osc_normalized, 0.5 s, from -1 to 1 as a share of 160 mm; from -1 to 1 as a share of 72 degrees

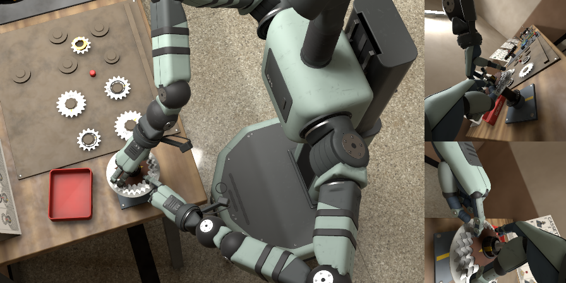R 502 39 969, 10 -15 -98, 87 50 1, 81, tips 13 -11 103, 19 89 104, 5 90 105, -8 34 55. L 462 117 938, 27 -40 -88, -49 73 -48, 0, tips 27 -65 79, 24 -93 102, 4 -34 54, -8 -32 49. Base. Camera 509 588 2453, -13 -35 -93, -95 32 1

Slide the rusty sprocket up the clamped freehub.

[0.000, 0.000, 0.000, 0.000, 0.000, 0.000, -0.61, 0.000, 0.066, 0.006, 0.005, -0.031, 0.006, -0.003, -0.038, 0.004, 0.000, 0.000, 0.000, 0.000, 0.000, 0.000, 0.000, 0.000, 0.000, 1.00, 0.000, 0.000, 0.000, 0.000, 0.000, 0.000, 0.000, 0.000, 0.000, 0.000, 0.000, 0.000, 0.000, 0.000, 0.000]
